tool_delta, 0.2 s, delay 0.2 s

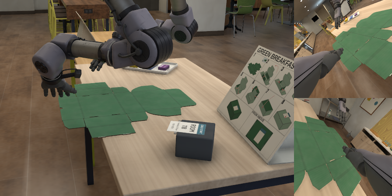R -155 448 1571, 3 100 3, -69 4 -72, 29, tips 55 104 74, 30 143 97, 5 153 102, -20 144 97, -44 120 89. L -279 452 1077, 1 100 -3, 15 -3 -99, 29, tips 55 -104 74, 30 -143 97, 5 -153 102, -20 -144 98, -44 -121 87. Base. Camera 1345, 0 35 94, 100 -1 0

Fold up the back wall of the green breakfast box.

R500500500500500500501i500500500m500500500r500500500l500502497 L500500500500500500499i500501500m500500500r500501500l499499498 B499532415
